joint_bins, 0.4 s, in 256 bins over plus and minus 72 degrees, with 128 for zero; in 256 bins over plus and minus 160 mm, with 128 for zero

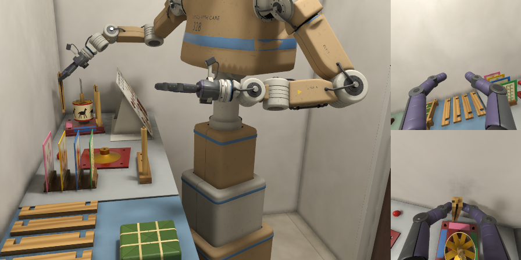R joints -10 59 22 85 -43 -19 154, 442 -639 1040, 75 -15 -65, -20 -98 0, 11, tips 0 -13 145, 0 15 146. L joints -24 36 -10 128 2 0 103, 405 224 1155, 89 -45 8, -42 -87 -25, 36, tips 0 26 145, 0 -26 147. Torso joints 657. Base. Camera 831 999 1341, -54 -78 -32, -83 56 2

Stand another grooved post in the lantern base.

124 131 132 105 132 145 118 0 128 127 129 128 128 127 128 128 128 128 128 128 128 73 128 128 128 128 128 128 127 128 128 128
